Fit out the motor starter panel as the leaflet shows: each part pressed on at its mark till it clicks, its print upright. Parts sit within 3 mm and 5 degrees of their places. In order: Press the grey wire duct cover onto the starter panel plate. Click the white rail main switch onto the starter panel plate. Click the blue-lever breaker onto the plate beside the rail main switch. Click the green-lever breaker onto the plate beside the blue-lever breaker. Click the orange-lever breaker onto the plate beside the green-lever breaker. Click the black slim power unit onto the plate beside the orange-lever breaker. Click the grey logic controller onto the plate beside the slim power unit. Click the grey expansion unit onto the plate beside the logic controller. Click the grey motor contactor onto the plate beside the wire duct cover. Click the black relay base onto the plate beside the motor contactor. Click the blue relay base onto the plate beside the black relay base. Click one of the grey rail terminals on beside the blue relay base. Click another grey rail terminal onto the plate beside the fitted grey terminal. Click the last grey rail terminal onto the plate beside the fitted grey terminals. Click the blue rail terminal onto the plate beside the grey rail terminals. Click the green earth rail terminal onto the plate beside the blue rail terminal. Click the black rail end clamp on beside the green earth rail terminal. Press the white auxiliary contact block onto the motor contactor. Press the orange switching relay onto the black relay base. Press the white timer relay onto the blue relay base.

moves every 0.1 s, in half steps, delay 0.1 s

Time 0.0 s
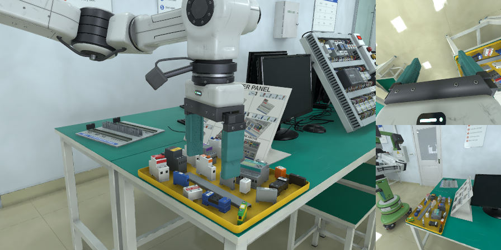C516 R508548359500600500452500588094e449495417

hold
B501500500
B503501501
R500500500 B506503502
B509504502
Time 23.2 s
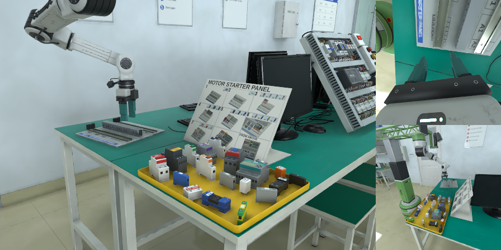C516 R439578546500600501524499597057e362486540

R553498387497468500500
R551498386498468499500
R550498384500468500500
R553498384499468502500
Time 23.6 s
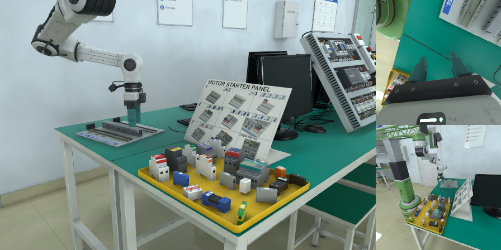C516 R449577525501600500504500600057e369502540

R554498386499468502500
R551498386500470500500e575612475
R551496386500470500500e591604478
R553496384500468500500e621582504
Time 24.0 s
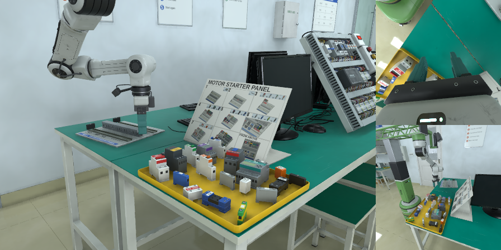C516 R460577501500600500481500598057e385524536

R551498386499468502500e644564517
R549502389499470502500e649560502
R546506395500472500500e639558480
R538512411500476500500e614542475
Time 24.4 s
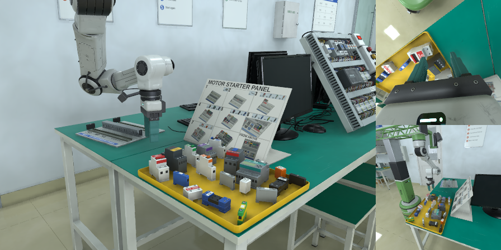C516 R471577478500600500460500592057e416538536

R528516431500482500500e585524481
R517518462498490499500e551508494
R509518484498496499500e523498504
R503510497e508496507
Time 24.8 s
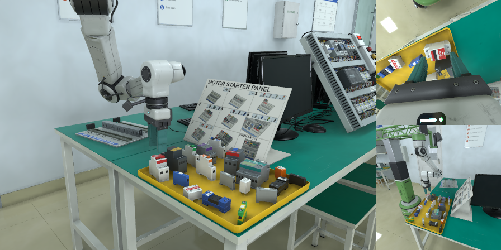C516 R475581468500600500452500588057e428541534

Re503498503
R500500500
hold
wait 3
R500514500500498500500e511490512
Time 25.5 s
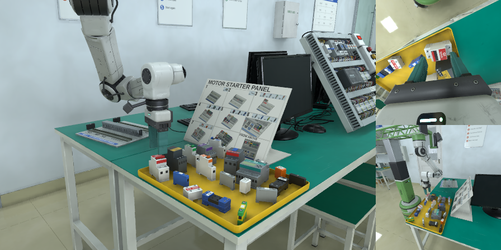C516 R475581468500600500452500588057e429541534

R500530500e519482521
R500540500e512484516
R500540500
R500532500
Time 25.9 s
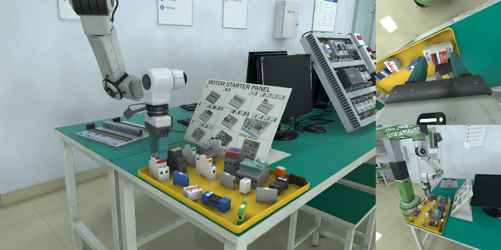C516 R475589468500600500452500587057e431538538

R500522500500500500500
hold
R501502498
hold
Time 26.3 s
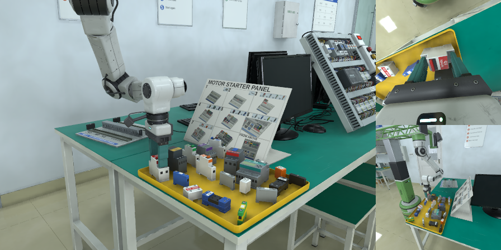C516 R475592468500600500452500587057e430538538

R500500500500500500460
R500500500500500500460
R500500500500500500460
hold
hold
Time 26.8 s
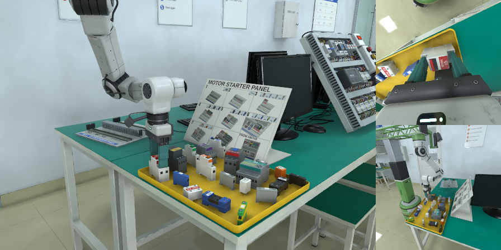C516 R476592468500600500452500587052e430538538

R500500500500500500460
R500500500500500500460
R500500500500500500490
R500500500500500500490
R500500500500500500490
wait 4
R498476499
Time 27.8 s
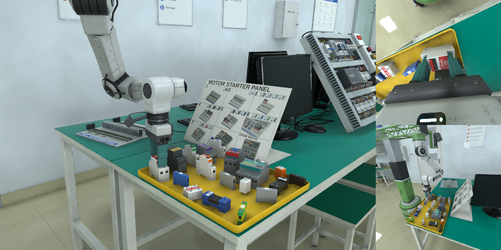C516 R476592468500600500452500587044e430538538

R498448499e523492510
R500414500e564472527
R500394503e595452537
R499398513500502500500e591440542
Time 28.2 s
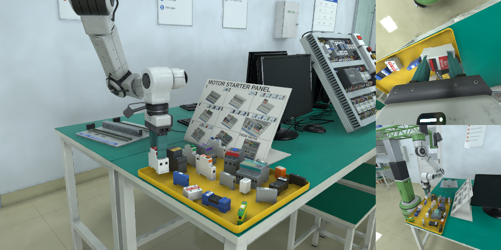C516 R476579468500600500451500587044e442533542

R499420528500506500500e567426551
R500456561500512500500e514402576
R499488592500518500500e451390587
R497504616500520500500e403386585
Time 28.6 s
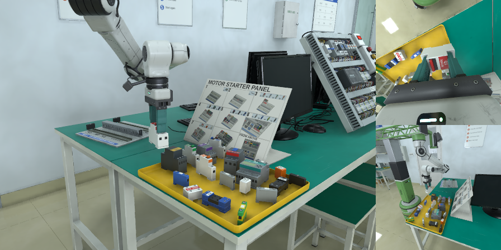C516 R475565477500600500457500590044e445514557

R495510628500522500500e377396565
R497510632500524500500e376400546
R497510632500524500500e389404528
R494510632500524500500
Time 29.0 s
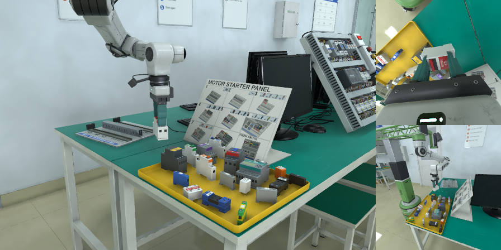C516 R475568507500600500475500597044e420492567

R491512632500524500500
R487510631501524498500e411454489
R482510630503526500500e408488478
R472510627503526500500e414496473
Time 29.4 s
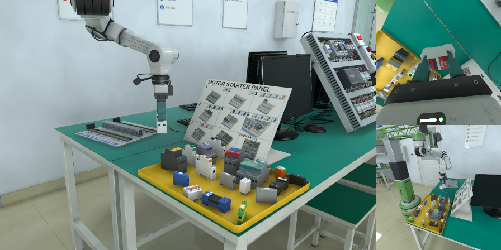C516 R472570535500600500492500600044e401481566

R465512626500526500500e420510467
R456510624500526500500e431504469
R449512620500526500500e447496475
R442510616503528500500e448506471
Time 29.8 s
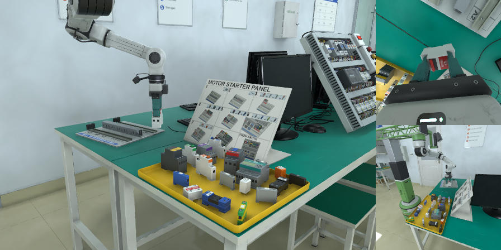C516 R464573558500600499509501600044e387481560

R436512614501526498500e451510471
R427510609500526500500
R422510605502526501500
R416510600503526500500
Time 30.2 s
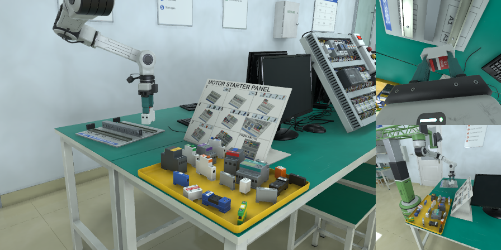C516 R449575582500600499528501596044e379482555

R413510597501524498500
R409510596500524500500e487502491
R409510596502524501500e497504497
R410510594502526501500e504514498
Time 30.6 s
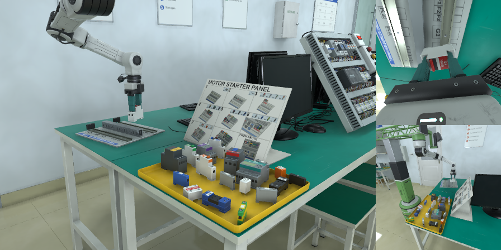C516 R428578605500600499546501589044e376484552

R413512591503524500500e511524502
R426520579503520500500e522528508
R441524562502516501500e528528511
R466526536502512501500e525524511
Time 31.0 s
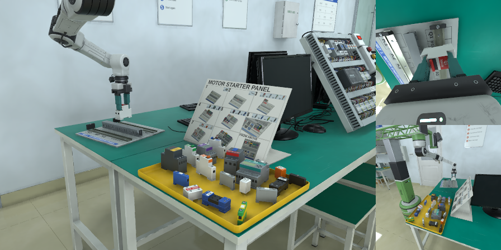C516 R413582620500600500557500582044e380489554

R487522515
R499514504
R502504501500500500500
hold
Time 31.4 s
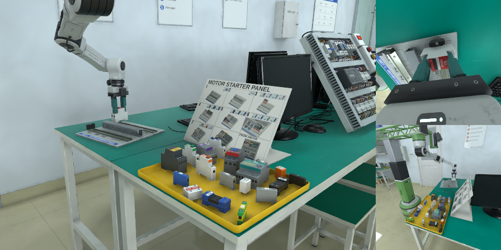C516 R410586624500600500561500580044e382492554

hold
hold
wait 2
R497504503
R495510503
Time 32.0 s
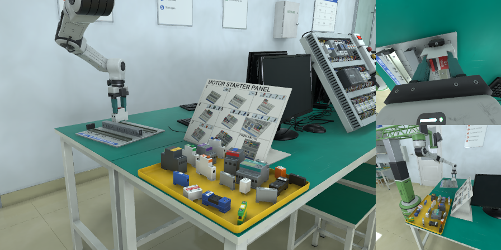C516 R410586624500600500561500580044e382492554

R496512502
R499512502
R499514502
R500518500
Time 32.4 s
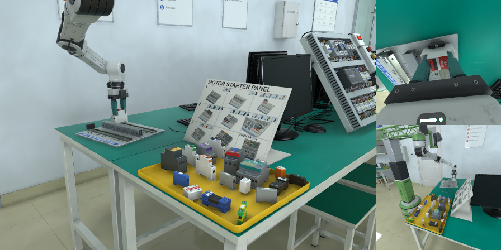C516 R409589624500600500560500580044e384495554

R501516498
R501520498
R501522498
hold
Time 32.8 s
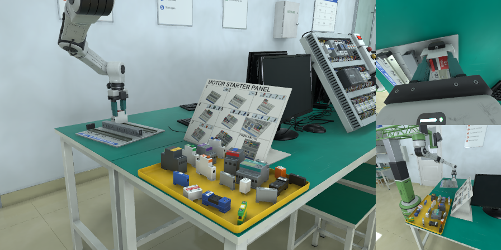C516 R409590624500600500560500580044e384495554

R501512498
R501504498
R500498500
R500492500
hold
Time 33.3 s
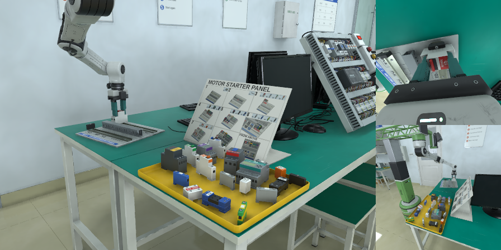C516 R409590624500600500560500580044e384495554

hold
R500496500500500500510
R500498500500500500509
hold
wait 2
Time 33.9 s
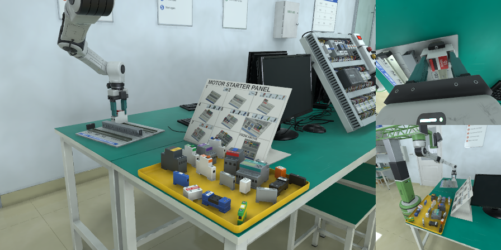C516 R409589624500600500560500580053e384495554

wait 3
R500478500
R501452498e482462503
R507420492500496500500
R516402482500492500504
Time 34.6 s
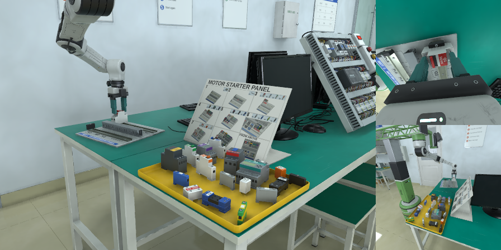C516 R410583624500600500560500580053e380488554

R536400465500486500500
R553412448498478499500
R570436428498470499500e478446494
R581460416498466499500e489460498
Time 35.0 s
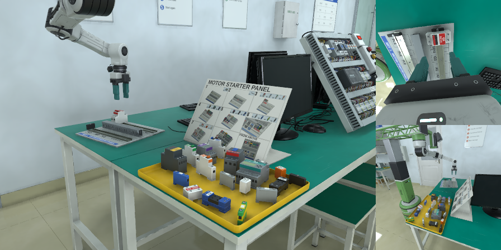C516 R418563616500600501550499587057e373475552

R589484410497464500500e495500496
R590498411498464499500e503518500
R590510411500462500500
R589514410500462500500
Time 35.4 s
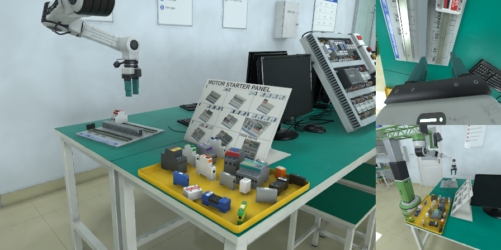C516 R436561598500600501525499597057e373476552

R590516411498464499500
R589516413498464499500e543524524
R587516412497462500500e550522528
R587514412499462502500
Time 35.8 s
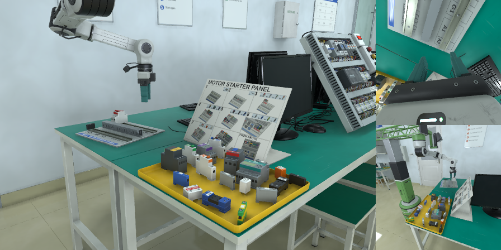C516 R455564579500600500499500600057e382481557

R589516410500464500500
R590516411500464500500
R587516412498462499500e578542523
R587514412498462499500
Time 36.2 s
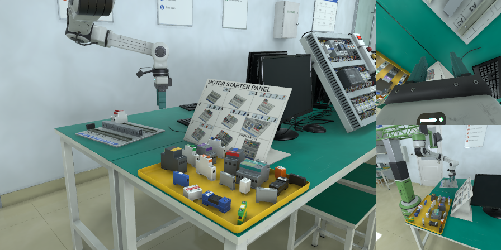C516 R474568560500600500472500596057e397489563

R587514412500464500500
R587516412500464500500
R587516412500462500500e603552500
R587516412500462500500e607550492
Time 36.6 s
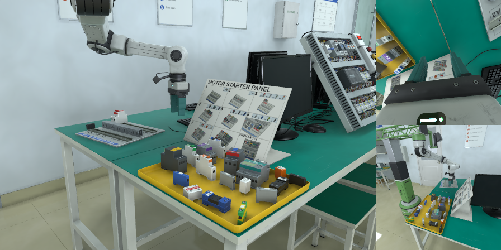C516 R495571540500600500444500583057e417500564

R589516413500464500500e609550484
R586518413500464500500e606550475
R578520422501468498500e594544471
R566520433500472497500e580536469
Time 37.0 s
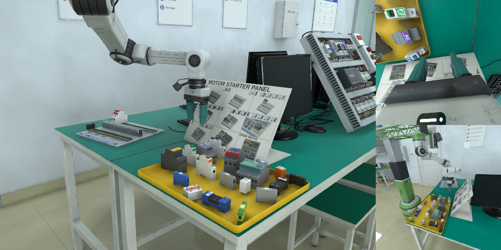C516 R511575524499600500427500568057e440510560

R554522444498476499500
R544522456500482500500
R528522471500488500500
R515518486
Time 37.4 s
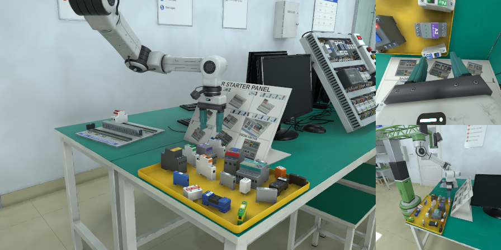C516 R522580513499600500417499556057e452516554

hold
hold
hold
hold
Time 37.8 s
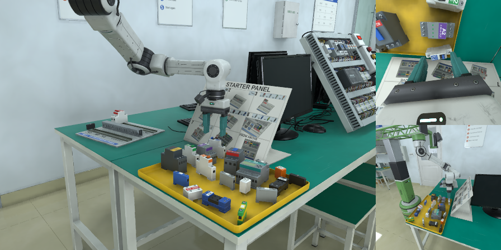C516 R523581512500600500416500555057e452517553

hold
hold
R500500500
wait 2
R500514500501498498500
R500530500
R498540499500498500500
R500540500
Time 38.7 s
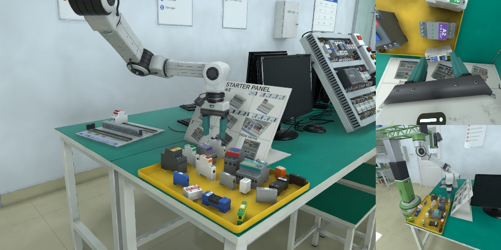C516 R523587512500600500416500554057e451519552

R500534500e501508493
R501522498
R500510500
hold
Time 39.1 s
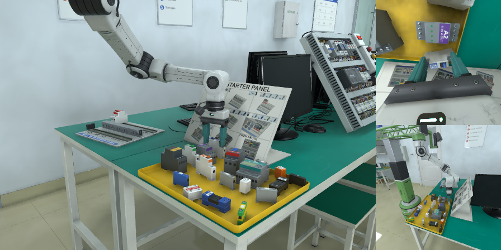C516 R523592512500600500416500554057e451521551

hold
R500498500500500500460
R500500500500500500460
R500500500500500500460
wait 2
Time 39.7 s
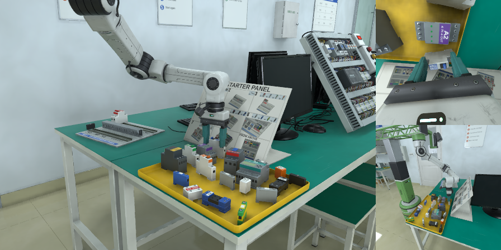C516 R523592512500600500416500554050e451521551

R500500500500500500460
R500500500500500500490
R500500500500500500490
R500500500500500500490
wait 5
R500476500
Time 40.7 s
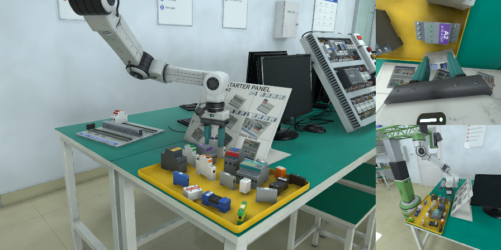C516 R523592512500600500416500554044e451521551

R499450502
R496420505500498500500
R488406511500494500500e494462529
R467418532500486500500e466464534
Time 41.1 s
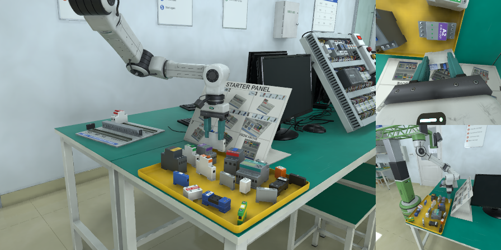C516 R523580513500600500415500553044e450515555

R444446555500478500500e431476530
R426478576499470502500e399490521
R415498585499466502500e383496513
R410508589500464500500e378498503
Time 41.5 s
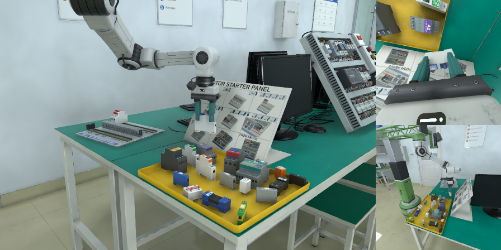C516 R510571525500600500407500537044e431512559

R410508589502464501500e381496494
R411508590502464501500e386492488
R411510590500464500500e394490482
R410510591500464500500e398490477
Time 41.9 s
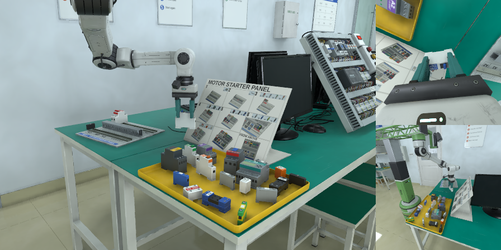C516 R491573544500600500401500511044e406511557

R410508591499464502500e407488473
R409508590499464502500e417488470
R411508590502464501500e426488470
R411508590502464501500e436490471
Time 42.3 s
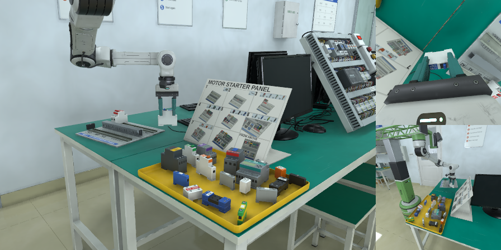C516 R470575566500600500402500481044e388509550

R411506590502464501500e446492471
R410508591500464500500e454492473
R411508590500464500500e463492479
R409508590502464501500e472492484
